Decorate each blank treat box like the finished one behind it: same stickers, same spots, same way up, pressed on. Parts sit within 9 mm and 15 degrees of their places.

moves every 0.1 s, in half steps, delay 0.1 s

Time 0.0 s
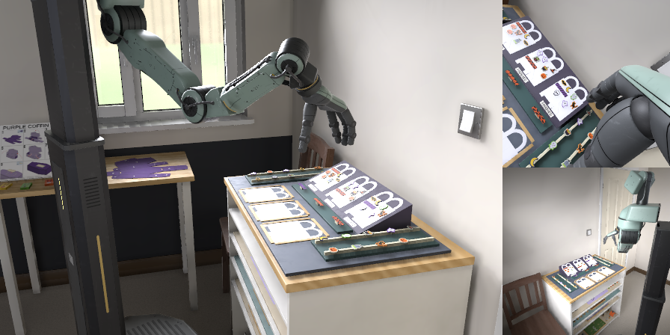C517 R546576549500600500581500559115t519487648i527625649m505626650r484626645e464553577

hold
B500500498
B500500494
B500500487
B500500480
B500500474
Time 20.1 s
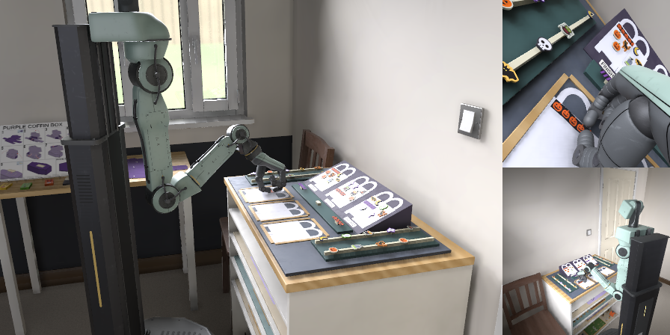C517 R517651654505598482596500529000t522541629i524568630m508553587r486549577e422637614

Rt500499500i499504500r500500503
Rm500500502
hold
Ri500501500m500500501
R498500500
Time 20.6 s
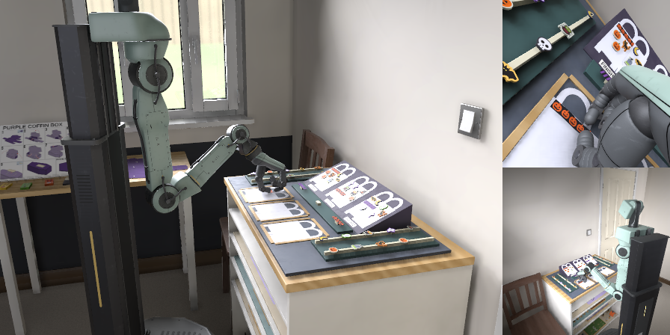C517 R517651654505598482596500529002t522541629i524572631m508553589r486549580e422637614

hold
hold
hold
R498500498t500496500i500502500
hold
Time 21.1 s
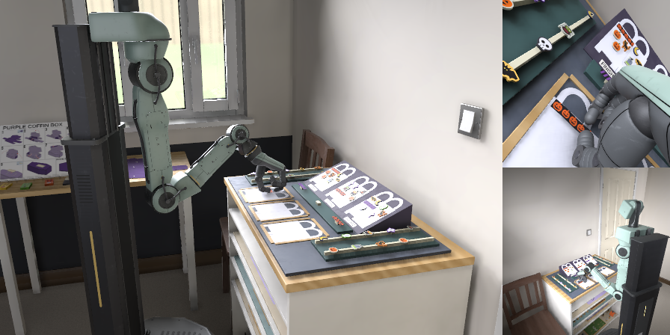C517 R516651654505598482596500529003t522541628i524572631m508553589r486549580e422637614

R498500498t500496501
R498500498t500499501
R498500498
R500500496t500501500
R502500494
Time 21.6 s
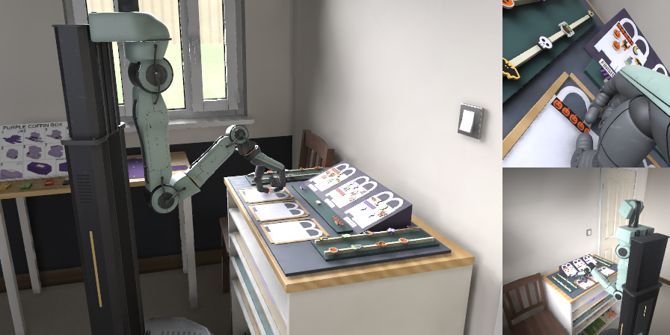C517 R516651653505598482596500529007t522537629i524574631m508553589r486549580e421637613

hold
R500500498
hold
hold
R502500496
R502502492500498498500
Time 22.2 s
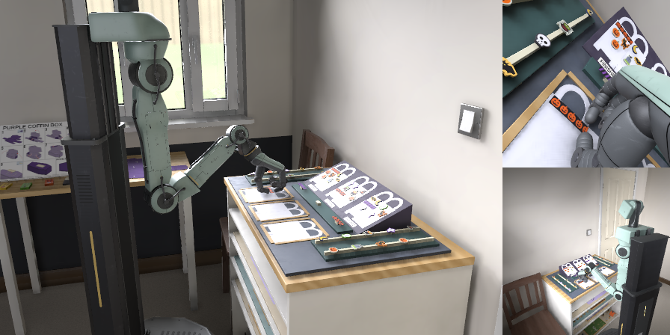C517 R516651652505598482596500529006t522538629i524574631m508553589r486549580e421637613

R502500490
R502498490
R504500490
R504500490
R502498492
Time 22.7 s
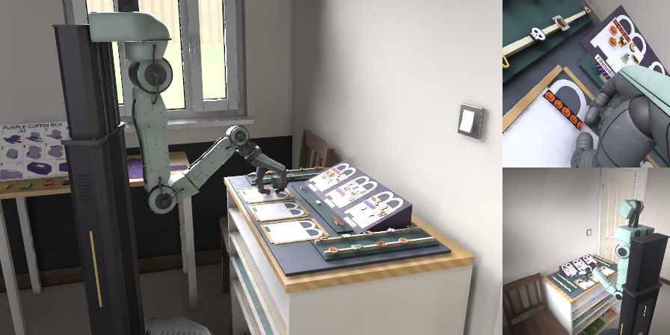C517 R517651649506598482595500530006t522538629i524574630m508553589r486549580e420637613

R502496494
R502494494
R502494496
R500496498
hold
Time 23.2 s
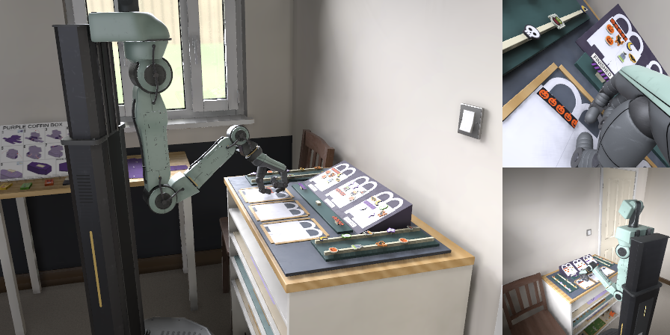C517 R517650648506598482595499530006t522538629i524574630m508553589r486549580e420637613

hold
R500500500
R500500502t500501500i500498500
R496496518506500504500t500505500i500495500
R490494538514500506500
R486496556516500506500i500495500
R485500564518500506500t500503500i501495500
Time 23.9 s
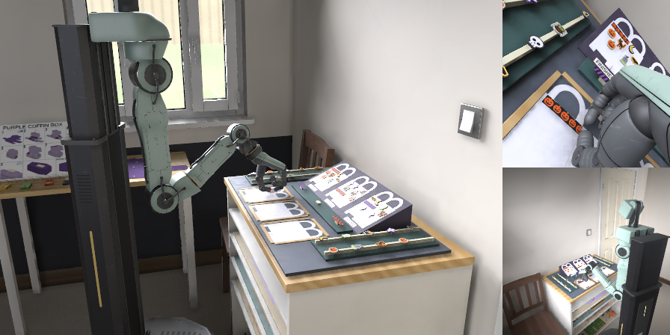C517 R516649653504599487595500530000t522542629i524570631m508553589r486549580e421637614

R488504554516500506500t500503500i501495500
R492506534512500504500t500504500i501495500
R496514516508500502500t500504500
R498520504t500504500i500498500
R500512500t500500499
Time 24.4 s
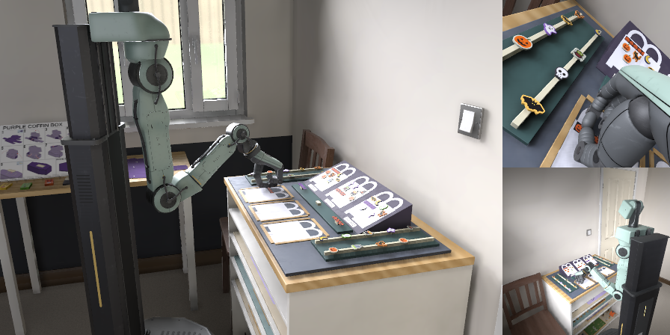C517 R513651665500600499595500530000t522546629i525563631m508553589r486549580e422637614

Rt500501499i500498499m500500498r500500498
R500500498m500500496r500500496
R500490494
R506488478m500500496r500500496
R510494464m500500497r500501497
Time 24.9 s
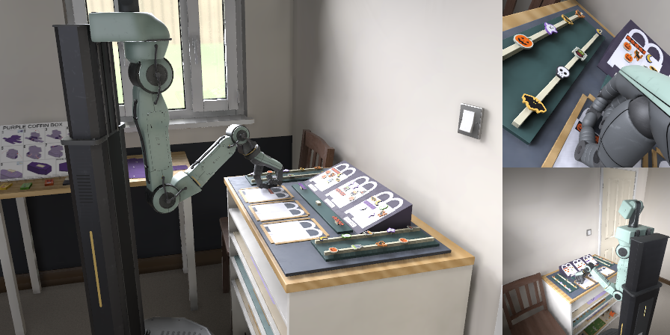C517 R513650664500600500595500530000t522547628i525563630m508553586r486549576e422637614

R506510472m500500497
R502518488
R500514498
R500506500
R500496500
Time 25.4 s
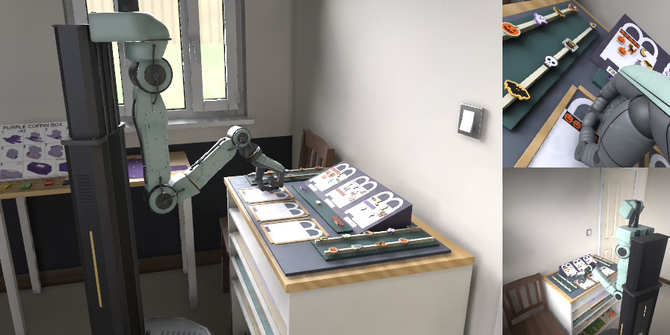C517 R515652660500600500595500530000t522547628i525562629m508553582r486550574e420637613

R500488498
R506488480
R508496462
R506508472
R502518492
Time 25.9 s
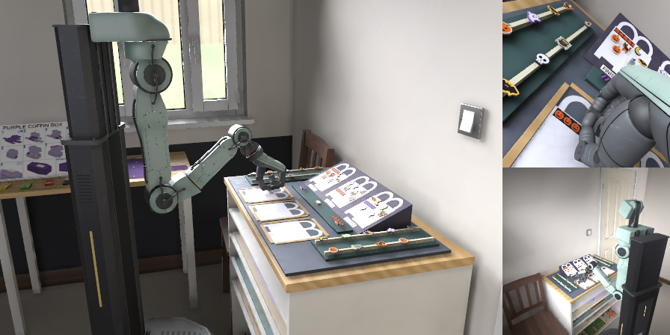C517 R516650654500600500595500530000t522547628i525562630m508553582r486550574e420637613

R500514500
Ri500499500
hold
hold
R500496500
